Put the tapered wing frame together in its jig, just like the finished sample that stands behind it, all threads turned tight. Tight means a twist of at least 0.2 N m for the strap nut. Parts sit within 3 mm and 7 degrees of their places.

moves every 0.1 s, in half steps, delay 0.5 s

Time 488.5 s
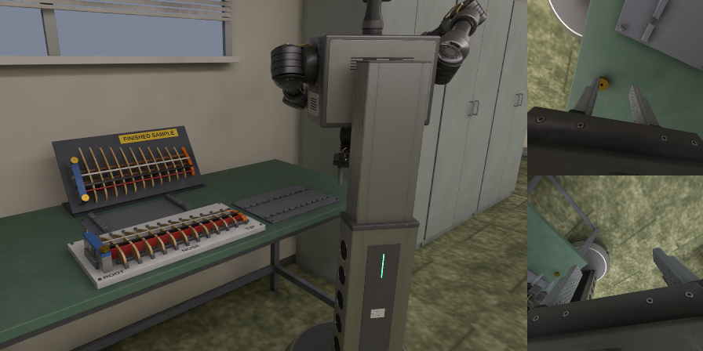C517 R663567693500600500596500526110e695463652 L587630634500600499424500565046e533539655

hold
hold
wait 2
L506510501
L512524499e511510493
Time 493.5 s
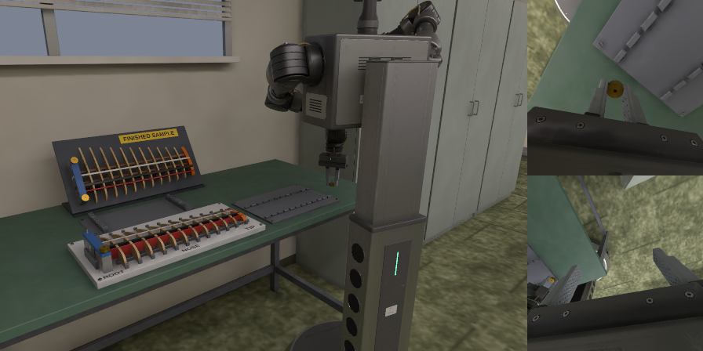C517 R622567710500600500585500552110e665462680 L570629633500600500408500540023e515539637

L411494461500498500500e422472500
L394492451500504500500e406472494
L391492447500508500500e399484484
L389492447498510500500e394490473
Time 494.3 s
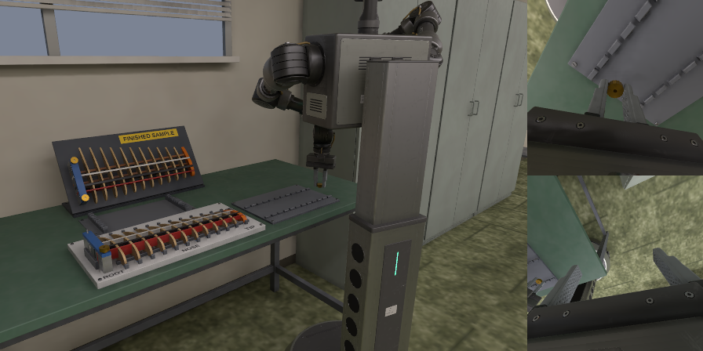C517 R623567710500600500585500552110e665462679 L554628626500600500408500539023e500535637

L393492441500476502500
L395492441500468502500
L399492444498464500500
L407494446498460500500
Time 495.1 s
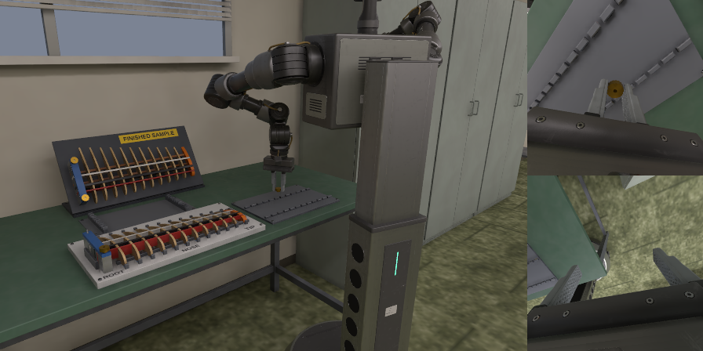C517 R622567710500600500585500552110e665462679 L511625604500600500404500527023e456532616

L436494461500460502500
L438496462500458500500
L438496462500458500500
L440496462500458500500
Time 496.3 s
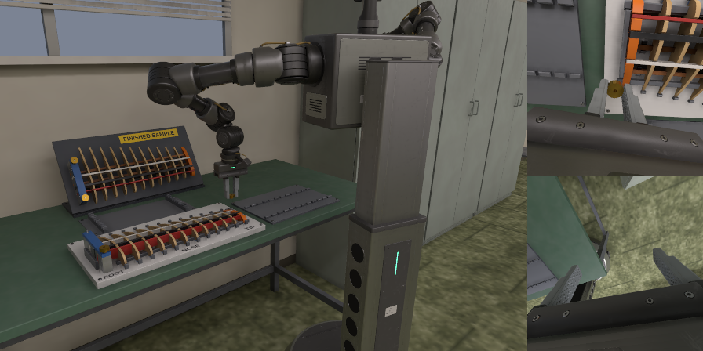C517 R622567710500600500585500552110e665462679 L469622578500600500416500445023e423520550

L405492430500468502500
L403492428500466502500
L405492426500466500500e533486433
L405492426500466500500e530492445
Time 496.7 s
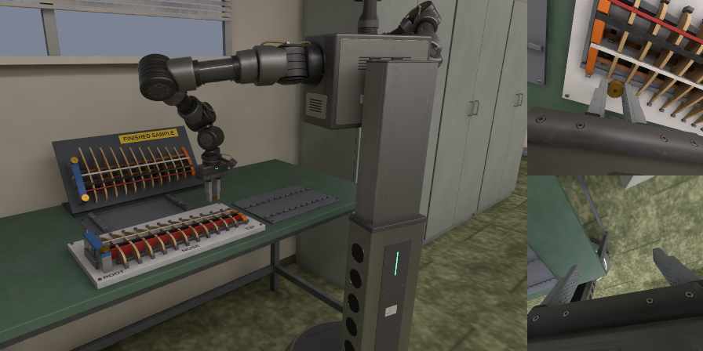C517 R622567710500600500585500552110e665462680 L453621568500600500435500424023e425514526

L407492426500468502500e522496460
L407492426500468502500e517496472
L407492426500468502500e508498483
L407492424500466500500e505500492
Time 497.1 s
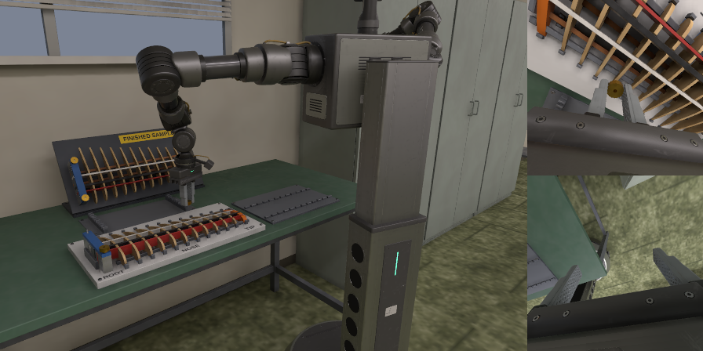C517 R622567710500600500585500552110e665462679 L433619554500600500454500411023e432510507

L407492424500466500500e496500504
L407492422500466502500e493502511
L409492422498468502500e485504525
L412492421498468502500e476510534
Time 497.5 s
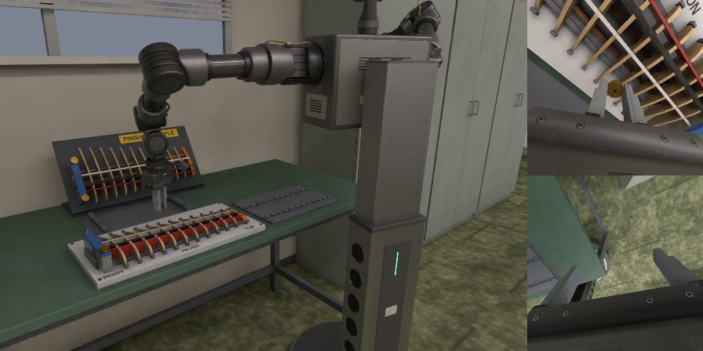C517 R622567710500600500585500552110e665463679 L414618539500600500475500403023e437508498

L415496423498468500500
L424500434500472502500
L435504445500478502500
L461512464498486502500
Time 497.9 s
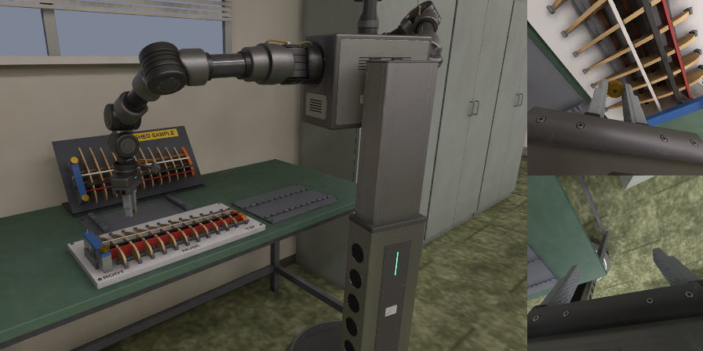C517 R622567710500600500585500552110e665462679 L396616524500600501498501400023e437508498

L484518482
L497514494
hold
hold
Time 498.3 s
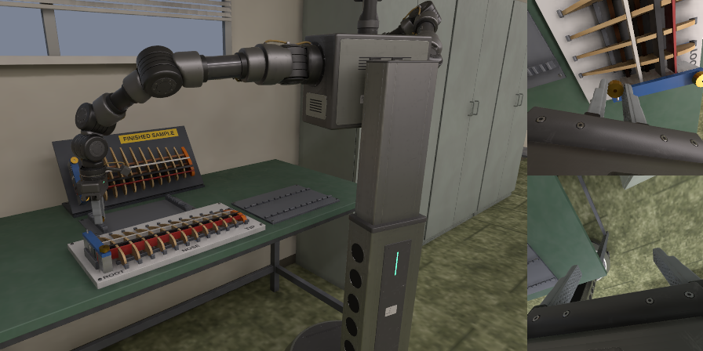C517 R622567710500600500585500552110e665462679 L379615509500600501520501402023e432511507

hold
hold
hold
L502500500
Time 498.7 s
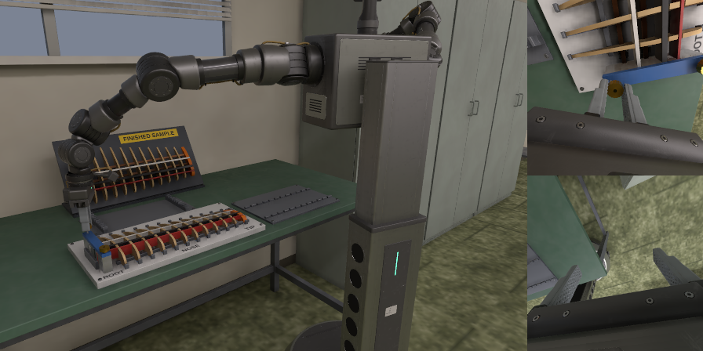C517 R622567710500600500585500552110e665462679 L373618504500600500525500403023e429514514

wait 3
L500496502
L497494506
L495496508
L493500509
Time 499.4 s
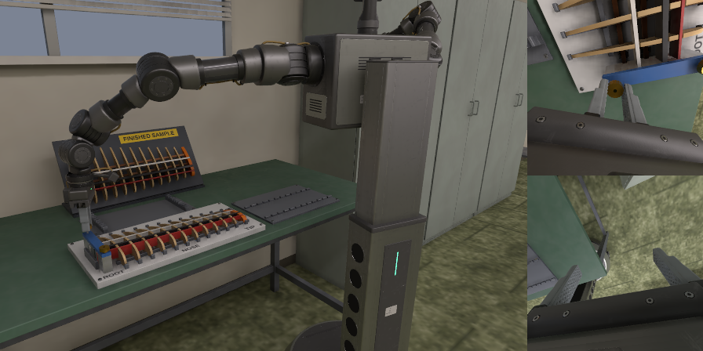C517 R622567710500600500585500552110e665462679 L373618504500600500525500403023e429514514

L495504506
L500508504
L502512500
L502512500
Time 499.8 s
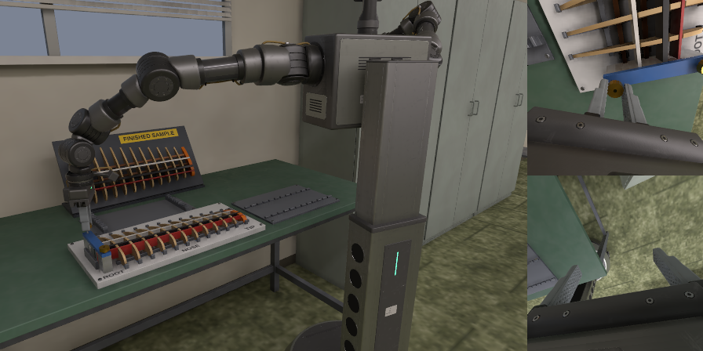C517 R622567710500600500585500552110e665462679 L373617504500600500525500403023e429514513

L500512498
L500510498
hold
L500502500
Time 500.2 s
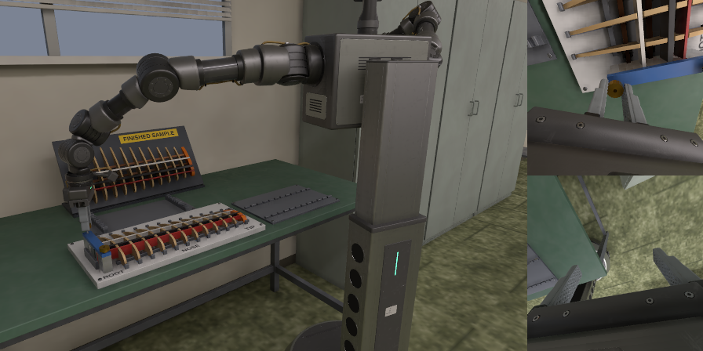C517 R622567710500600500585500552110e665462679 L372619505500600500525500403023e429514515

hold
hold
L500502500500544500500
L500502500500588498500
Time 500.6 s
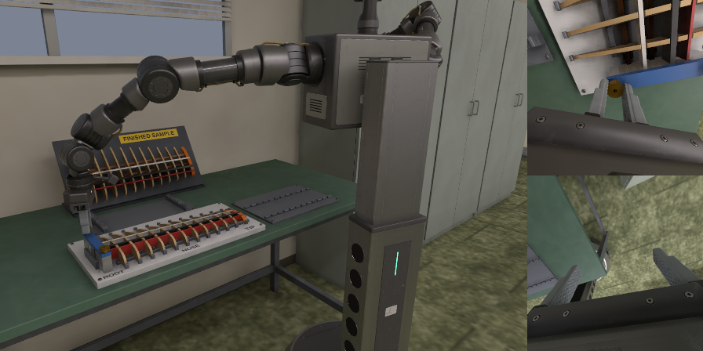C517 R622567710500600500585500552110e665462679 L372621505500600500526500403023e428515516

L500502500500614498500
L500502500500614498500
L500502500500614500500
L500502500500616500500
L500502500500616498500
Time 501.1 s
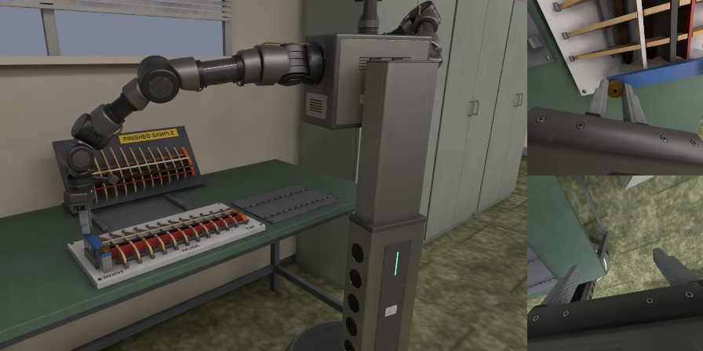C517 R623567710500600500585500552110e665462679 L373621505500600500517500401022e428515516

L500502500500616498500
L500502500500616498500
L500502500500616498500
L500502500500616498500
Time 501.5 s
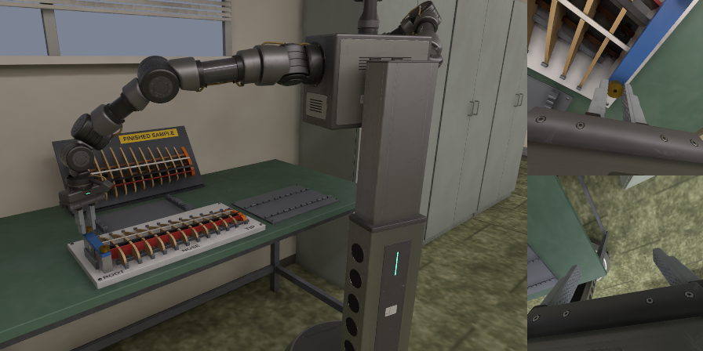C517 R623567710500600500585500552110e665462679 L373621505500600500443500418022e428516517

L500502500500616498500
L500502500500618500500
L502502500500616498500e504508498
L502502500500616498500
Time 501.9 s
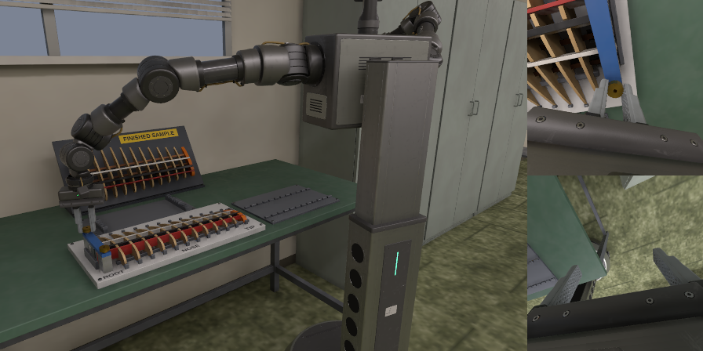C517 R623567710500600500585500552110e665462679 L372621505500600500401500483022e428516517

L502502500500616498500
L502502500500616500500
L502502500500616498500
L502502500500616498500
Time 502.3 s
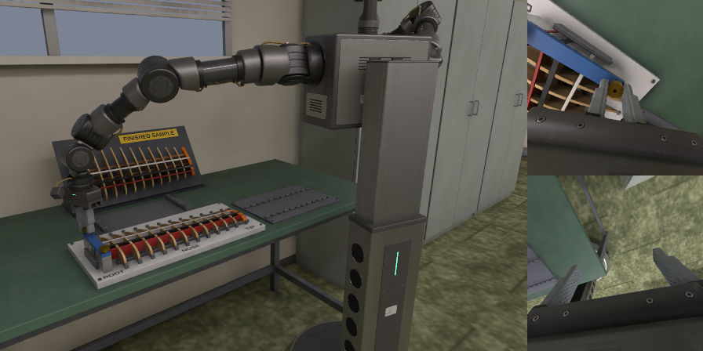C517 R623567710500600500585500552110e665462679 L372621505500600500418500558022e428515517

L502502500500616498500
L502502500500616498500
L502502500500616498500
L502502500500616498500
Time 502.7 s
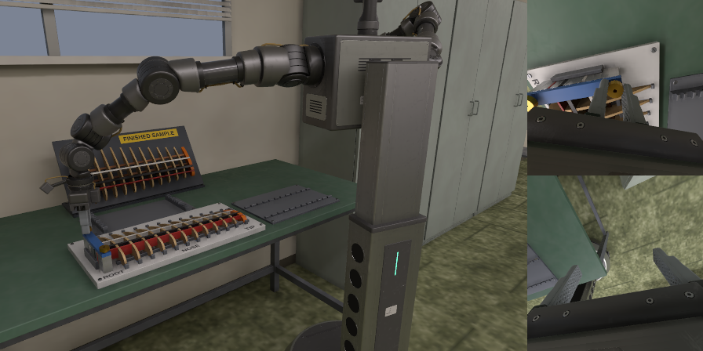C517 R622567710500600500585500552110e665463679 L372621505499600500484500599022e429516516

L502502500500616498500
L502502500500614498500
L500502500500616498500
L500502500500614498500
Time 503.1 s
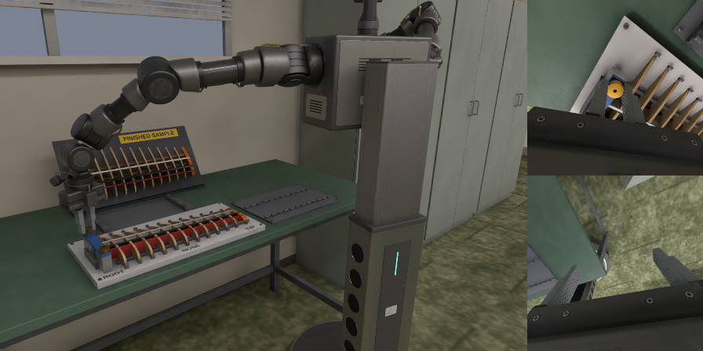C517 R622567710500600500585500552110e665463679 L372621505500600500559500581022e428516516

L500502500500608498500
L500500500500572498500
hold
L500500500500506500500
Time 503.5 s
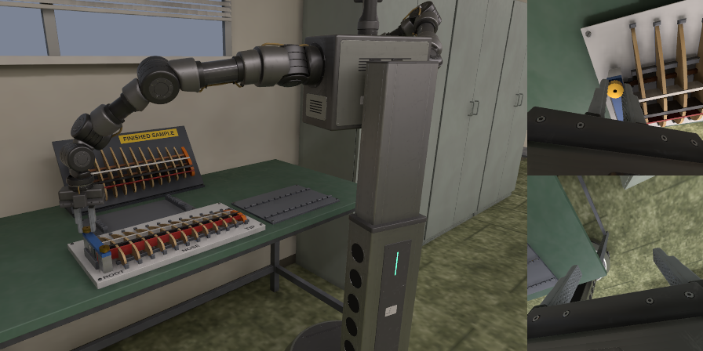C517 R622567710500600500585500552110e665463679 L372621505499600500599501514022e429516516

hold
hold
hold
L500502500500500500510
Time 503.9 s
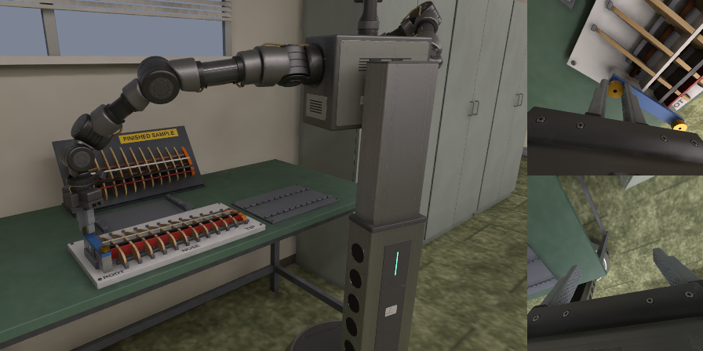C517 R623567710500600500585500552110e665463679 L372621505500600500586501448022e428516516

L500502500500500500509
hold
hold
L500500500500476500500
L500498500500434500500
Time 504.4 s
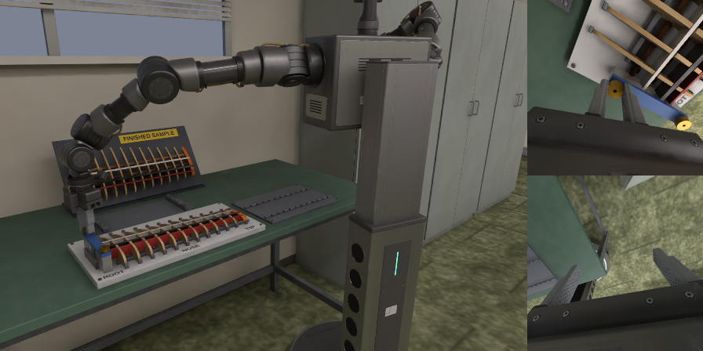C517 R622567710500600500585500552110e665463679 L372621505500600500584500446022e429516516

L502498498500402500500
L502500498500388500500
L500500498500386500500
L500500500500386500500
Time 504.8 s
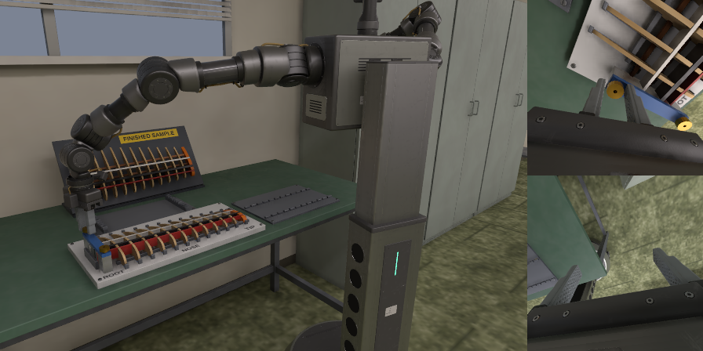C517 R622567710500600500585500552110e665463679 L372621505500600500585500447031e428516516

L500500500498386500500
L500500500498388500500
L500500500500386502500
L500500500500386502500
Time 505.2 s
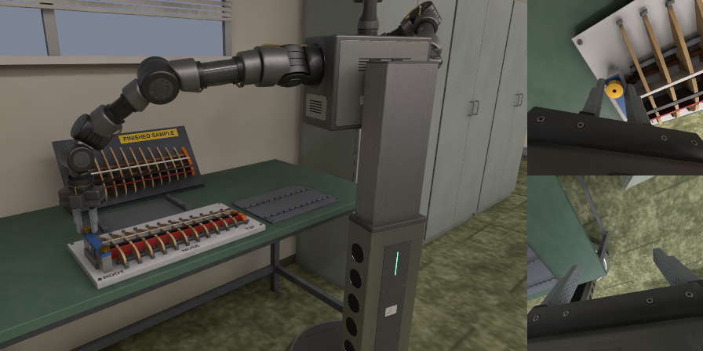C517 R622567710500600500585500552110e665463679 L373621505500600500600500510031e429516516

L500498498500386500500
L500500500500386500500
L500500500500386500500
L502500500498388500500
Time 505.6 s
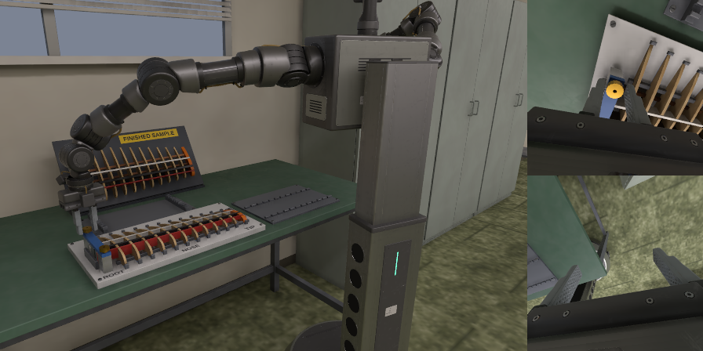C517 R622567710500600500585500552110e665463679 L372621505500600500563500577031e428517516

L500500500498386500500
L500500500500386502500
L500500500500386502500
L502498498500386500500
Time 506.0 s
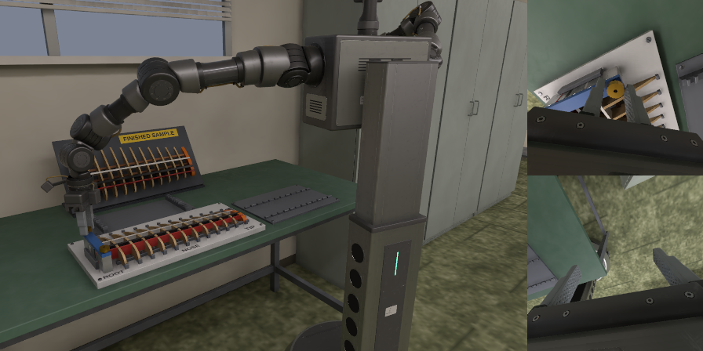C517 R622567710500600500585500552110e665463679 L372621505500600500490500599031e429517516

L500500500500386500500
L500500500500384500500
L500500500498384500500
L502500500498386500500
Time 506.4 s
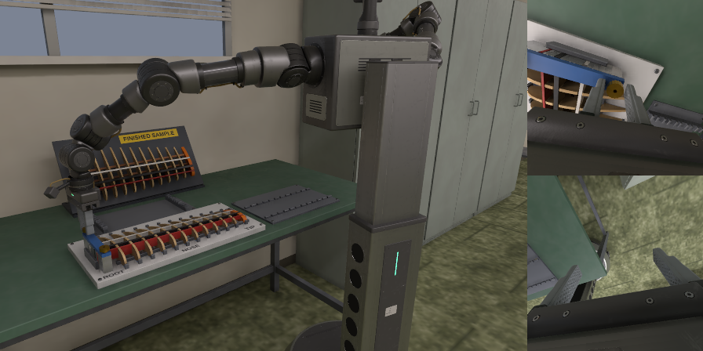C517 R622567710500600500585500552110e665463679 L372621505500600500423500564031e429517516

L500500500500386500500
L500500500500386502500
L500500500500388502500
L502500500500386500500
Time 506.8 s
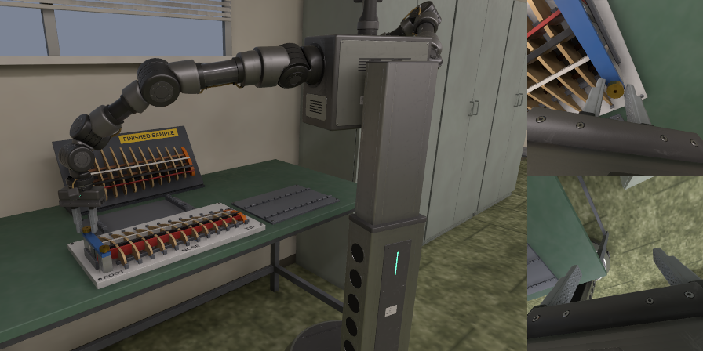C517 R622567710500600500585500552110e665463679 L372621505500600500400500490031e429517516

L500498500500386500500
L500498500500386500500
L500500500500410500500
L502500500500452500500
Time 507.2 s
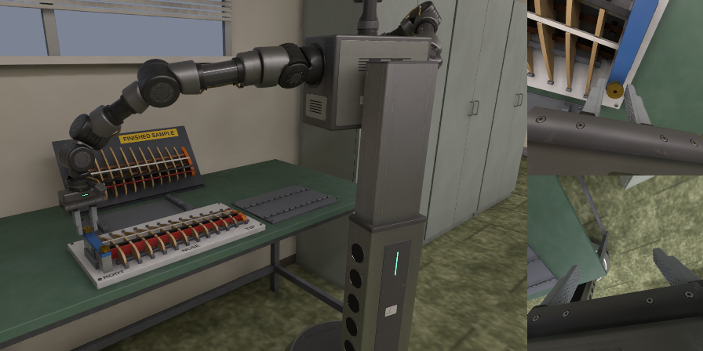C517 R622567710500600500585500552110e665463679 L372621505500600500437500423031e429518516

hold
hold
L500500500500500500469
hold
